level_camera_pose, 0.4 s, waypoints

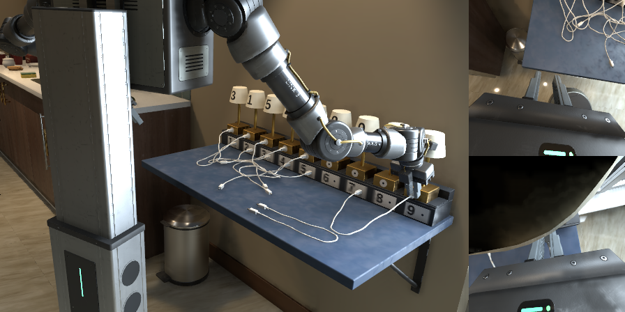R 567 511 1176, 33 90 29, 65 0 -76, 12. L -351 404 1532, 45 82 35, 61 0 -79, 25. Base. Camera 604, 1 33 94, 100 -3 0
R642628544533590529565500424012 L412601633545582535561500421025 B500500500

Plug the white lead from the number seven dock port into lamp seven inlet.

R642628544534589530565500424025
